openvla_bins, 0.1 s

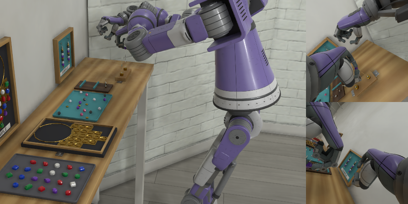R -236 -298 1900, -50 86 -11, -50 -39 -77, 8, tips 17 31 106, 18 64 108, 6 43 74, -10 40 66. L -128 -237 1873, -5 90 44, 94 19 -29, 1, tips 17 -34 106, 18 -57 108, 6 -43 68, -10 -41 61. Base. Camera 729, 4 -90 -44

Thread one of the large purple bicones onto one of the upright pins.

128 128 128 128 128 128 21 128 128 128 128 128 128 128 128 128 128 128 128 128 130 130 128 128 128 0 129 127 127 128 128 128 128 128 128 128 128 128 128 128 128
